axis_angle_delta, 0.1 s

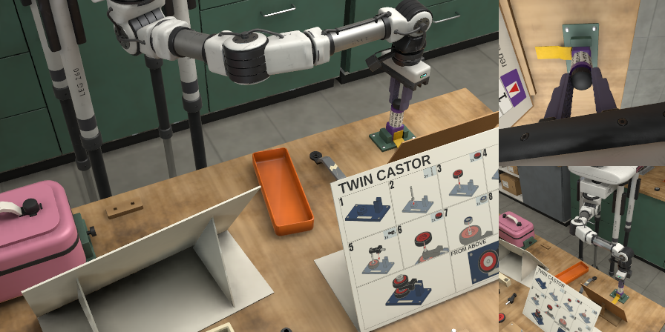R 664 454 117, 0 1 -100, -100 -7 0, 25. Base. Camera 1541 -425 1055, -64 34 -69, 50 86 -3

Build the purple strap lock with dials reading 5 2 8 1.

position: -0.1 0.0 0.0; rotation: -0.42 0.36 -0.83 0.2; gripper: 4.0
base: 0.0 0.0 0.0
